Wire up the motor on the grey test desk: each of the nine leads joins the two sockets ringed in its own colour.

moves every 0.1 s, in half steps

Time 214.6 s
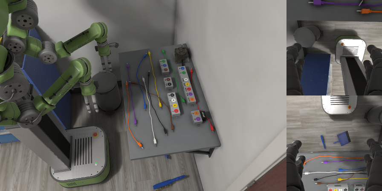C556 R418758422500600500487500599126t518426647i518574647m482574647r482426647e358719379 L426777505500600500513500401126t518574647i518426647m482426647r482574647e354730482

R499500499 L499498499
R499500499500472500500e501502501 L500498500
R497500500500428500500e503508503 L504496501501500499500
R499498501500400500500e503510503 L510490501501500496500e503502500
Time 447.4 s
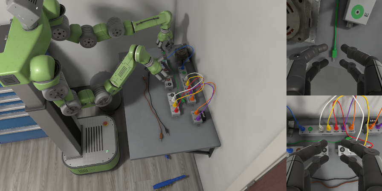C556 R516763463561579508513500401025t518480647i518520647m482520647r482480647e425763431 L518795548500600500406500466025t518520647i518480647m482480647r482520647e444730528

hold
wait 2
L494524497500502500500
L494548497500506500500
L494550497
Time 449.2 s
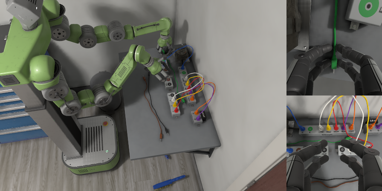C556 R516763463561579508513500401025t518480647i518520647m482520647r482480647e425763431 L518808548500600500405500468005t518509647i518488646m482487647r482513647e444737528

Lt500495500i500505500m500500499r500500499
Lt500495500i500505500
Lt500495500i500505500m500499500r500501500
Lt500494500i500505500
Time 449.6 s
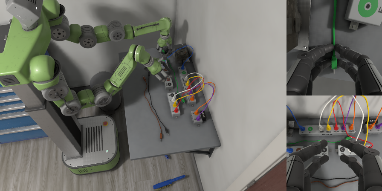C556 R516763463561579508513500401025t518480647i518520647m482520647r482480647e425763431 L518807548500600500405500468000t518506648i518491647m482486646r482514646e444737528

Lt500494499i500507499
L497504497i500508499
Lt500493496i500509496m500505498r500495498
L494506497500500500500t500484491i500521488m500518492r500482492
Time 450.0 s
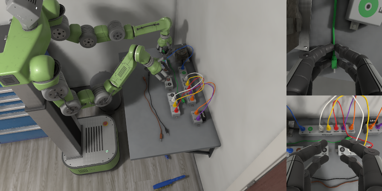C556 R516763463561579508513500401025t518480647i518520647m482520647r482480647e425763431 L518807548500600500405500468000t518505648i518492648m482487646r482513646e444737528

L494506497t500475485i500532479m500529485r500471485
Lt500473483i500536476m500531482r500469482
L496502496t500473484m500530483r500470483
L496496496
L497488494i500535477
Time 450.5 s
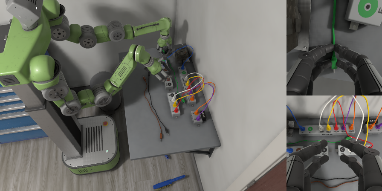C556 R516763463561579508513500401025t518480647i518520647m482520647r482480647e425763431 L518807548500600500405500468000t518504647i518493647m482489645r482511645e443737528

L497476494
Re503498500 L497466494e501494499
L497462494
L498466493
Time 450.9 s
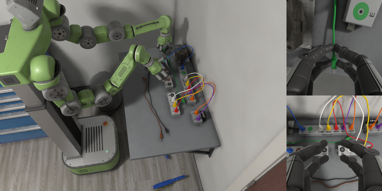C556 R516763463561579508513500401025t518480647i518520647m482520647r482480647e425763431 L518802547500600500405500468000t518504647i518493647m482489645r482511645e443736527

L498478496
hold
hold
hold
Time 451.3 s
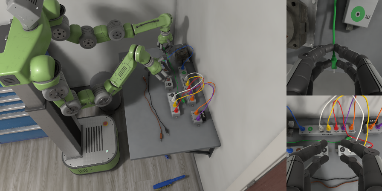C556 R517763463561579508513500401025t518480647i518520647m482520647r482480647e425763431 L519799547500600500405500468000t518504647i518493647m482489645r482511645e443734527

hold
R503492456500500503500 L493486507
R510486413 L489468520
R515482396499500504500 L487444534496498496500
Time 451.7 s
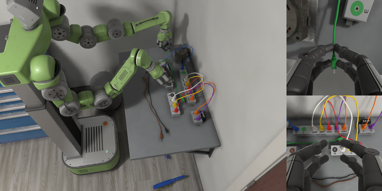C556 R518761451560580508513500401025t518479647i518520647m482520647r482480647e426762427 L518795550501600499405500468000t518504647i518493647m482489645r482511645e443733528

R514484395500500506500 L484424546487494490500
R512482399500500506500 L482414546477492487500e482470546
R510484408499500504500 L481412540471490484500e480472550
R507490443 L483408530467488483500e479472549
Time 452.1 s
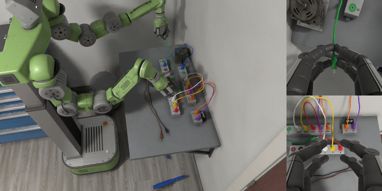C556 R521758431557582508514500401025t518479647i518520647m482520647r482480647e429758418 L515776559512598482408504461000t518504647i518493647m482489645r482511645e438727537

R501498479e504498493 L484406520467488483500e477470542
Re509506503 L483406512468488481500e476470535
L483406503468488481500e476476532
Re504504501 L484406493467488483500e474476525
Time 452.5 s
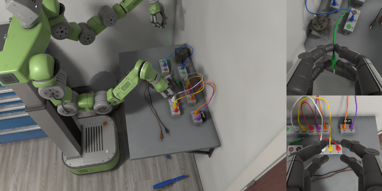C556 R521758430557582508514500401025t518479647i518520647m482520647r482480647e430759417 L512756561528588462413507452000t518504647i518493647m482489645r482511645e432722545

L486406489467488483500e478482523
L487406488465488481500
L486406489467488480500e475486518
L487406490468488481500e476492516
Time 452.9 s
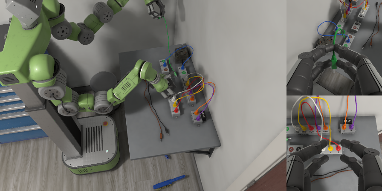C556 R521758430557582508514500401025t518479647i518520647m482520647r482480647e430759417 L510735558544572446419506442000t518504647i518493647m482489645r482511645e426718548

L488410492467490483500e481494515
R499498499 L490408493465490481500e479492513
L489410495468488481500e479492511
L490408496473490482500e485490510
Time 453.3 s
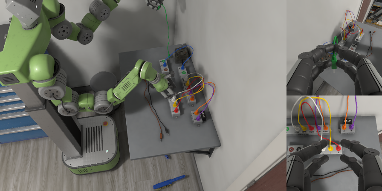C556 R521758430557582508514500401025t518479647i518520647m482520647r482480647e430759417 L509715557558551436425502434000t518504647i518493647m482489645r482511645e421717551

L493408496477492487500
L494418497487496493500
L496434496e510472510
L498448496499500499500e513480510
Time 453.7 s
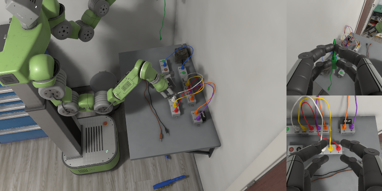C556 R521758430557582508514500401025t518479647i518520647m482520647r482480647e430759417 L508698557561543434426500432000t518504647i518493647m482489645r482511645e420711553

L498462496e509484505
L498474496
L497486497
L497492497
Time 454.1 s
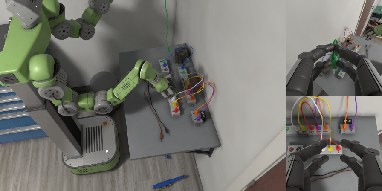C556 R521758430557582508514500401025t518479647i518520647m482520647r482480647e430759417 L508694557561542433426500432000t518504648i518493647m482489645r482511645e421708554

L497496497
hold
hold
hold
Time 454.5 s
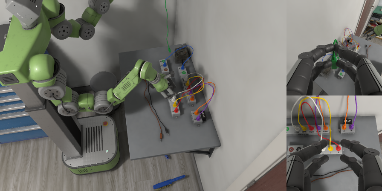C556 R521758430557582508514500401025t518479647i518520647m482520647r482480647e430759417 L508694557561542433427500432000t518504648i518493647m482489645r482511645e421708554

R497498497
L496498496
R498498496
hold
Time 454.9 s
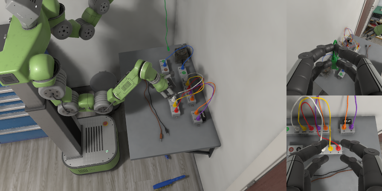C556 R521758430557582508514500401025t518479647i518520647m482520647r482480647e430759417 L508694557561542433427500432000t518504648i518493647m482489645r482511645e421708554

hold
hold
hold
hold
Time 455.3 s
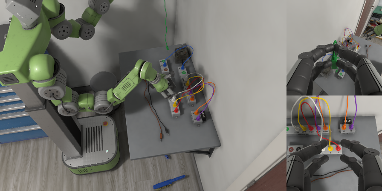C556 R521758430557582508514500401025t518479647i518520647m482520647r482480647e430759417 L508694557561542433427500432000t518504648i518493647m482489645r482511645e421708554

hold
hold
hold
hold
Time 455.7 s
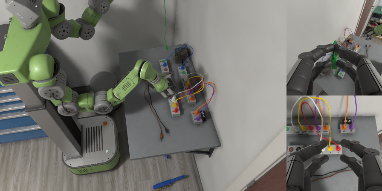C556 R521758430557582508514500401025t518479647i518520647m482520647r482480647e430759417 L508694557561542433427500432000t518504648i518493647m482489645r482511645e421708554

hold
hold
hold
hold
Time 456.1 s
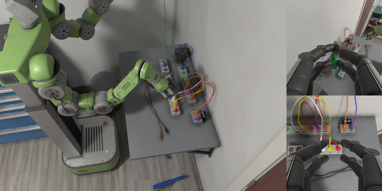C556 R521758430557582508514500401025t518479647i518520647m482520647r482480647e430759417 L508694557561542433427500432000t518504648i518493647m482489645r482511645e421708554

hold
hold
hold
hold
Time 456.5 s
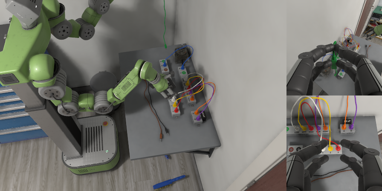C556 R521758430557582508514500401025t518479647i518520647m482520647r482480647e430759417 L508694557561542433427500432000t518504648i518493647m482489645r482511645e421708554

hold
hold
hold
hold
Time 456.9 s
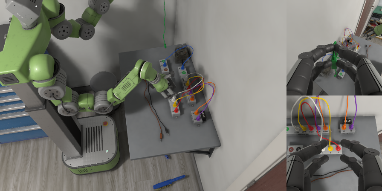C556 R521758430557582508514500401025t518479647i518520647m482520647r482480647e430759417 L508694557561542433427500432000t518504648i518493647m482489645r482511645e421708554

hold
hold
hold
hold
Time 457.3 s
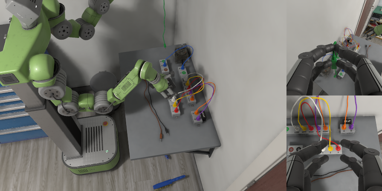C556 R521758430557582508514500401025t518479647i518520647m482520647r482480647e430759417 L508694557561542433427500432000t518505648i518493647m482489645r482511645e421708554

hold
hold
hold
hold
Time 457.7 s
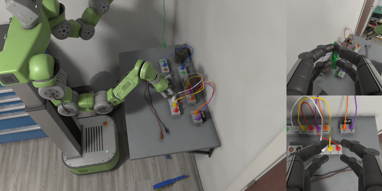C556 R521758430557582508514500401025t518479647i518520647m482520647r482480647e430759417 L508694557561542433427500432000t518505648i518493647m482489645r482511645e421708554

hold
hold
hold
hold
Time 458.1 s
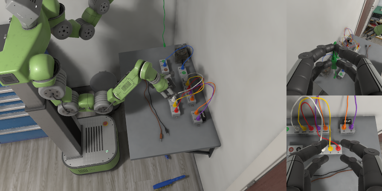C556 R521758430557582508514500401025t518479647i518520647m482520647r482480647e430759417 L508694557561542433427500432000t518505648i518493647m482489645r482511645e421708554

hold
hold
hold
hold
